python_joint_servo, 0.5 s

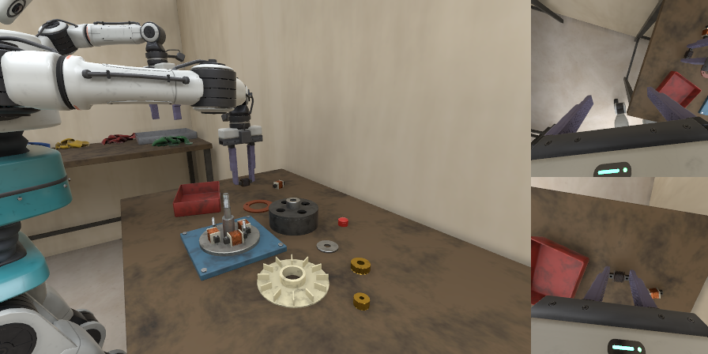R joints 85 32 -88 71 86 -88 -27, 565 -212 36, -1 0 -100, 92 -40 0, 45. L joints 125 16 -113 76 125 -88 52, 500 80 240, 0 0 -100, 0 -100 0, 128. Torso joints 347. Base. Camera -35 -801 292, 74 61 -29, 63 -78 -5
right.servo_j([1.483, 0.554, -1.540, 1.244, 1.507, -1.538, -0.472])
right.gripper.move(0.045)
left.servo_j([2.176, 0.276, -1.969, 1.322, 2.182, -1.535, 0.916])
left.gripper.move(0.128)
torso.move(0.347)
base.move(0.000, 0.000, 0.000)

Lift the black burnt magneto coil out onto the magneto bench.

right.servo_j([1.452, 0.553, -1.543, 1.240, 1.484, -1.504, -0.473])
right.gripper.move(0.060)
